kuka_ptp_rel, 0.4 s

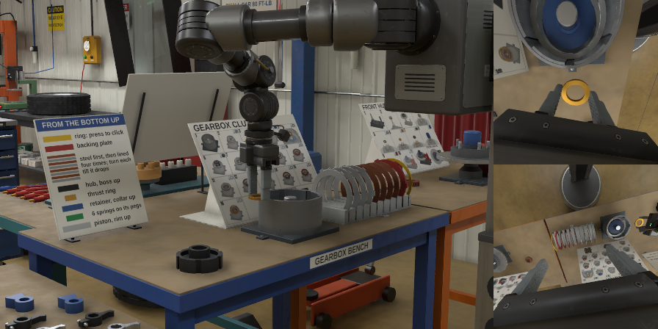R joints 163 20 -124 123 -47 55 -166, 357 -150 1355, 0 0 -100, 0 100 0, 110. L joints 90 36 -115 118 -67 -12 64, 430 250 939, 0 0 -100, -97 26 0, 50. Torso joints 847. Camera -720 1420 1268, 71 -69 -16, -70 -71 0

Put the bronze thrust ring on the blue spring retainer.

R: PTP_REL {A1 0.13, A2 -0.08, A3 -0.05, A4 -0.30, A5 -0.12, A6 0.31, A7 -0.25}
L: PTP_REL {A1 0.29, A2 -11.94, A3 1.23, A4 -3.61, A5 -0.56, A6 2.13, A7 8.74}
L: GRIP(40.1)
SET_torso({t1 -1.8})
